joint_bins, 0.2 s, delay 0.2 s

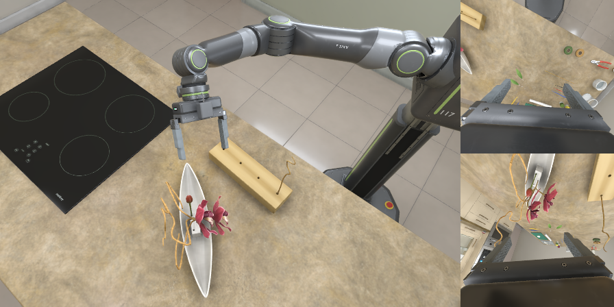R joints 18 86 58 119 -79 -84, 512 -654 317, 61 40 -68, -72 63 -29, 110. L joints 120 -4 2 25 -115 28, 623 -48 481, 0 0 -100, 0 100 0, 110. Torso joints 822. Camera 895 -477 979, -50 -14 -85, -34 94 4

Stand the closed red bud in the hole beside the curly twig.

117 119 112 127 132 134 255 128 128 128 128 128 128 255 128
